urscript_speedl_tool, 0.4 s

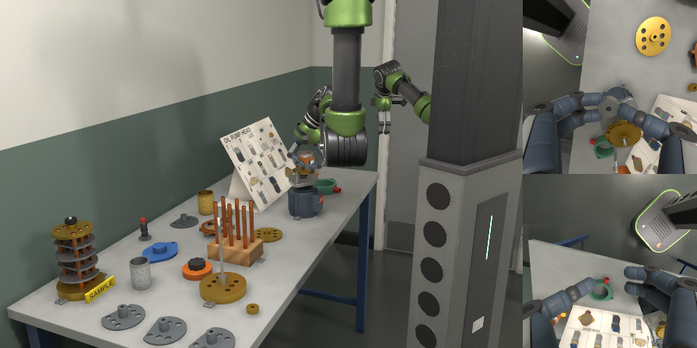R 430 396 1696, 0 100 0, -10 0 -100, 34, tips 0 -26 129, 12 25 130, -12 25 131. L 138 450 1454, 2 100 0, -96 2 29, 16, tips 0 17 129, 12 -17 131, -12 -15 130. Base. Camera 646, -1 30 95, 100 3 0

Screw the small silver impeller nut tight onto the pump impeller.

speedl(in_tool([0.001, -0.001, 0.000, 0.00, 0.00, 0.00]), a=5) # right
rq_move(186) # right
set_thumb([0.000, 0.000, 0.000]) # right
set_index([0.000, 0.000, 0.000]) # right
set_middle([0.000, 0.000, 0.000]) # right
speedl(in_tool([-0.172, 0.064, -0.015, 0.01, -0.02, -0.18]), a=5) # left
rq_move(253) # left
set_thumb([0.000, 0.000, 0.000]) # left
set_index([0.000, 0.000, 0.000]) # left
set_middle([0.000, 0.000, 0.000]) # left
set_base([0.000, 0.000, 0.000])
